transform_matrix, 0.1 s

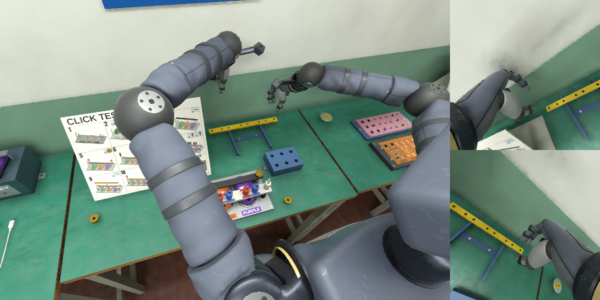R 641 -129 171, -1 1 -100, 100 4 -1, 32, tips 15 24 125, 24 70 126, 6 70 125, -10 40 66, -22 39 60. L 685 92 266, 1 0 -100, -100 -2 -1, 42, tips 15 -24 124, 24 -70 125, 12 -92 124, -10 -40 66, -22 -39 59. Base. Camera 65 280 742, 57 -21 -79, -29 -96 5
right matrix: -0.044 0.999 -0.010 0.641 0.999 0.044 0.013 -0.129 0.014 -0.010 -1.000 0.171; gripper: 0.032; thumb: 0.015 0.024 0.125; index: 0.024 0.070 0.126; middle: 0.006 0.070 0.125; ring: -0.010 0.040 0.066; little: -0.022 0.039 0.060
left matrix: 0.019 -1.000 0.009 0.685 -1.000 -0.019 -0.001 0.092 0.001 -0.009 -1.000 0.266; gripper: 0.042; thumb: 0.015 -0.024 0.124; index: 0.024 -0.070 0.125; middle: 0.012 -0.092 0.124; ring: -0.010 -0.040 0.066; little: -0.022 -0.039 0.059
base: 0.000 0.000 0.000

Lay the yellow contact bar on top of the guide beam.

right matrix: -0.026 1.000 -0.010 0.658 1.000 0.026 0.013 -0.150 0.014 -0.010 -1.000 0.136
left matrix: 0.002 -1.000 -0.010 0.680 -1.000 -0.002 0.005 0.082 -0.005 0.010 -1.000 0.216; gripper: 0.036; thumb: 0.015 -0.023 0.124; middle: 0.007 -0.075 0.125
base: 0.000 0.000 0.001
